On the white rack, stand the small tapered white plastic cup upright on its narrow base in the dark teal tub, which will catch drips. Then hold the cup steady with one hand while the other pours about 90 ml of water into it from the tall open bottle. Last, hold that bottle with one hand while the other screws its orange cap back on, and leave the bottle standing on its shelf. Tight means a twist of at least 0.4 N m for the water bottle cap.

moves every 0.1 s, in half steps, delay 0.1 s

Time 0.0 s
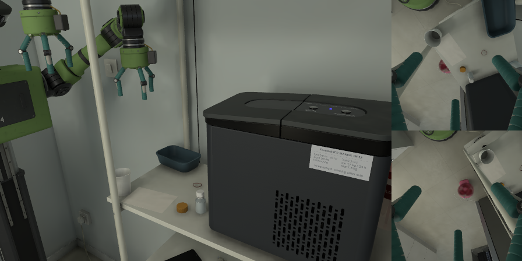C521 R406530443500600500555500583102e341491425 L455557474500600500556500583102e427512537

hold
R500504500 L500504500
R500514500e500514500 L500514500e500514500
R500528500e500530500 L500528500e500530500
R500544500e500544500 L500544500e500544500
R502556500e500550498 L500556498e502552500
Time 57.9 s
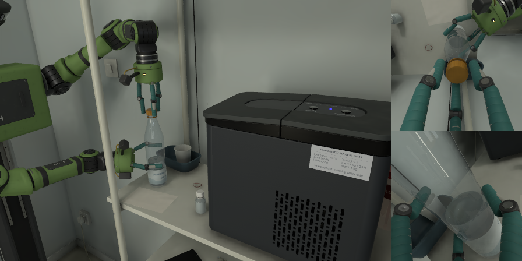C521 R467612476599506511511501401081e359600423 L464567473500600500401500513032e429514533

hold
hold
hold
hold
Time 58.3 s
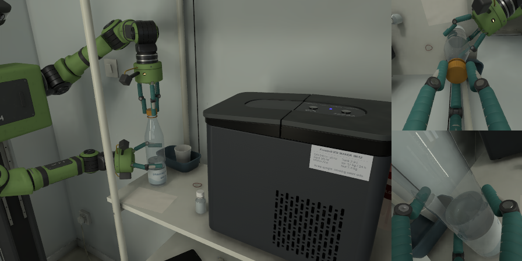C521 R467612476599506511511500401081e360600423 L464567473500600500401500513031e429514533

L500500500500510500500
L500502500500532500500
L500504500500560500500
L500504500500588500500
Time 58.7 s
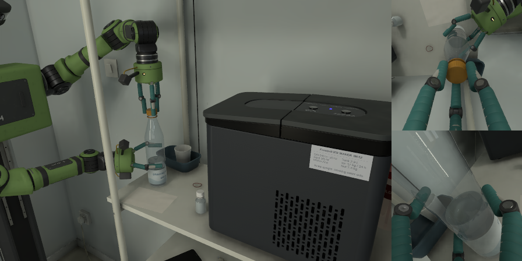C521 R467612476599506511511501401081e360600423 L464568473500600500403500524031e430515533

L500506500500604500500
L500506500500612500500
L500506500502614500500
L500504500502616500500
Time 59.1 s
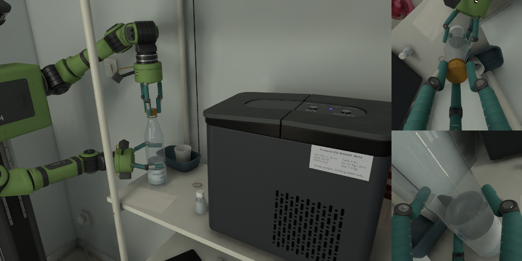C521 R467612476599505511511500401081e359600423 L464568473500600500429500571031e431517534

L500504500500616500500
L502504500500616500500
L500504500500616500500
L500504500500616500500
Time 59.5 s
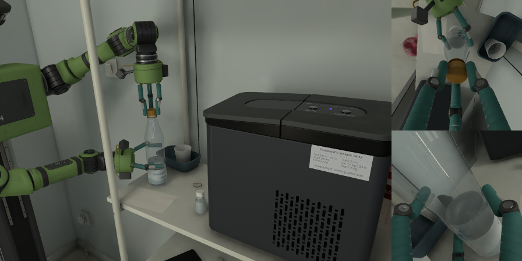C521 R467612476599505511511500401081e359600423 L464568473500600500502500600031e433522534

L500502500500616500500
L500502500500616500500
L500504500500616500500
L500504500500614500500
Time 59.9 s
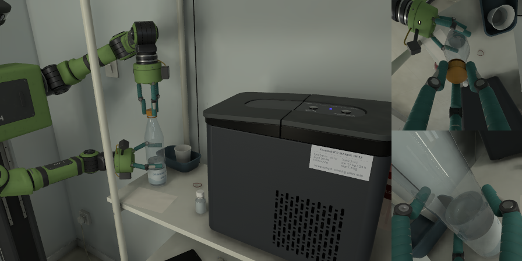C521 R467612476599505511511500401081e359600423 L464568473500600500567500574031e435525534

L500504500500614500500
L500502500500614500500
L500502500500616500500
L500502500500616500500
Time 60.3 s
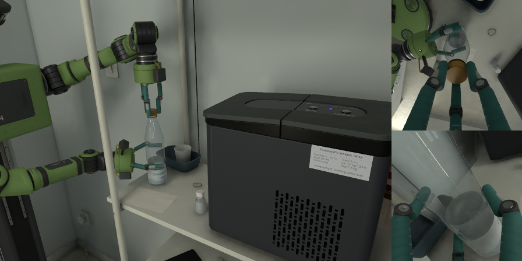C521 R467612476599505511511500401081e359600423 L464568473500600500599500513031e436528534

L500504500500616500500
L500504500500614500500
L500504500500614500500
L502502500500614500500
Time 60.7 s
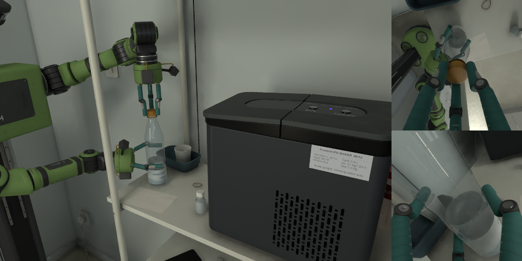C521 R467612476599505511511500401081e359600423 L464568473500600500583500444031e436530534

L502502500500614500500
L502504500500604500500
L500504500500592500500
L500504500500574500500
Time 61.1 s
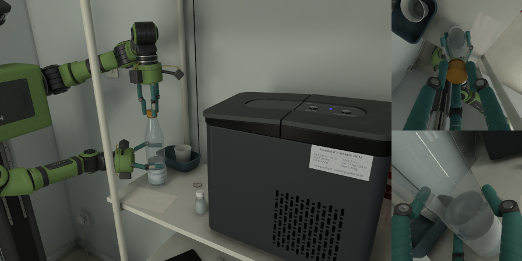C521 R467612476599506511511500401081e360600423 L464568473500600500530500405031e437532533

L500504500500560500500
L500504500500546500500
L500504500502536500500
L500504500502524500500
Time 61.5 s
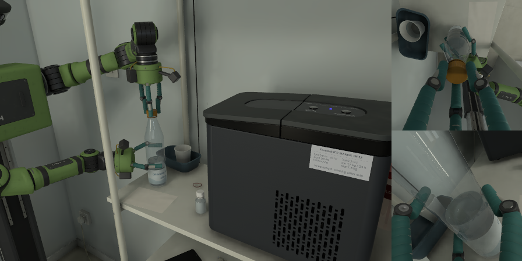C521 R467612476599505509509500400081e360600423 L464568473500600500497500400031e437533533

hold
L500504500500508500500
hold
hold
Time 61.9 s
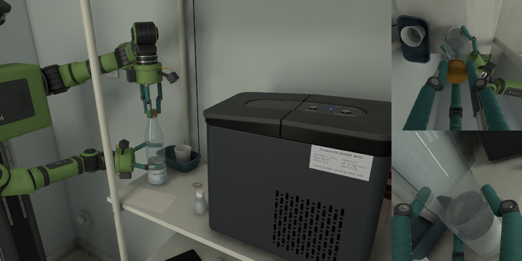C521 R467612476599506509509500400081e360600424 L464568473500600500490500401031e437533533

L500500500500500500500
hold
hold
hold
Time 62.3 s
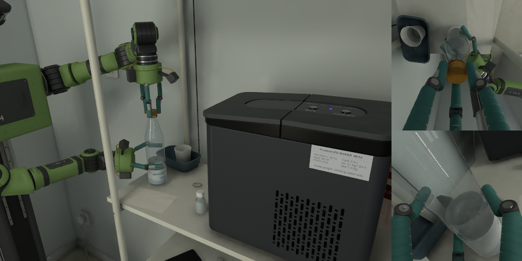C521 R467612476599506510510500400081e360600423 L464568473500600500491500400031e437533533

L500500500500502500530
hold
hold
hold
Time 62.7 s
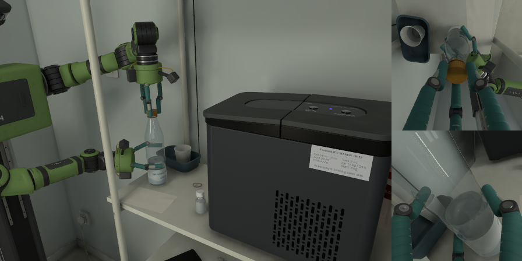C521 R467612476599506510510500400081e360600423 L464568473500600500491500400031e437533533

hold
hold
hold
hold
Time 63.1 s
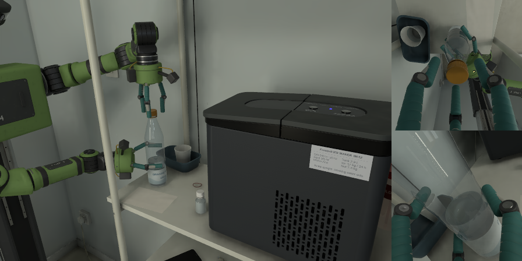C521 R467612476599505511511501401081e359600423 L464568473500600500490500400061e437533533

R500500500500500500521
hold
hold
hold
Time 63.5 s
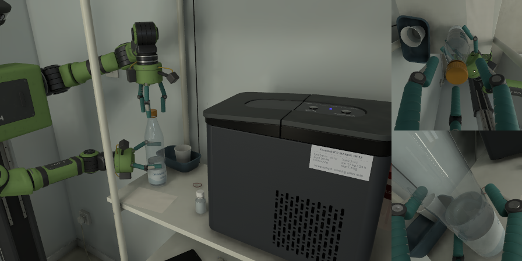C521 R467612476599505511511500401102e359600423 L464568473500600500490500401061e437533533

hold
L500496500500502500500
R498500500 L500492498502504500500e494484497
R496500500 L498480498e493476493
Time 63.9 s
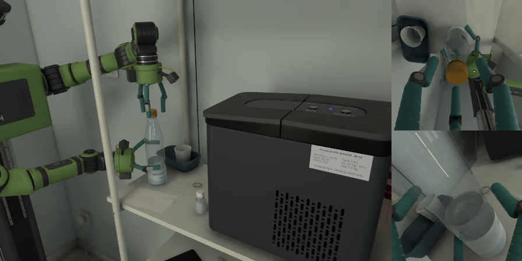C521 R467612476599506511511500401102e359600423 L464568473500600500489500401061e437533533

R490498499 L498470498e488464495
R480498498 L496458496e487464491
R470498499 L497452494e485462489
R456498500 L493454491e485466483
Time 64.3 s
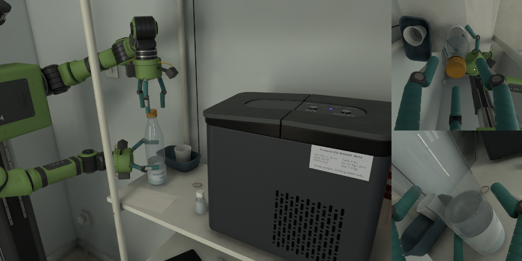C521 R465612476599506511511500401102e358600421 L464562472500600501488501401061e435526531

R446496495 L491460489e483464486
R434492494 L493470489
R428486492 L495478491
R430482494
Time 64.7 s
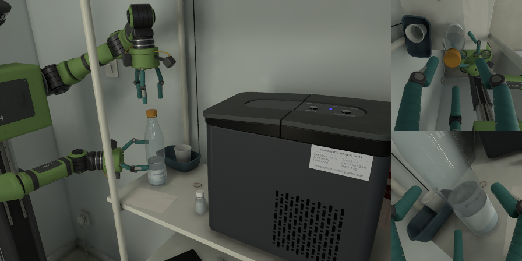C521 R455611475599506511511501401102e352603414 L463555470500600501488501401061e433521528

R436480492
R452482496
R466486495
R482490498
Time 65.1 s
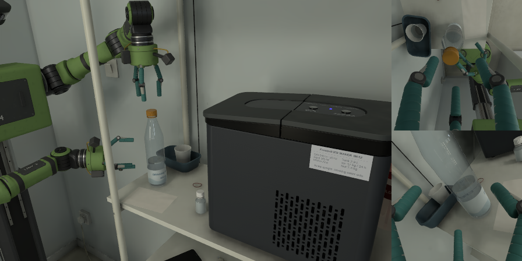C521 R444608474599506511511500401102e347603409 L462555470500600501488501401061e433521528

hold
hold
hold
hold
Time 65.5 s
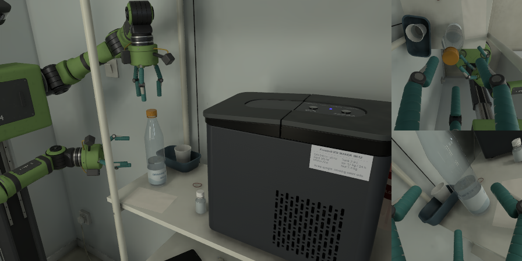C521 R442607474599506511511501401102e347603409 L462555470500600501488501401061e433521528

hold
hold
hold
hold
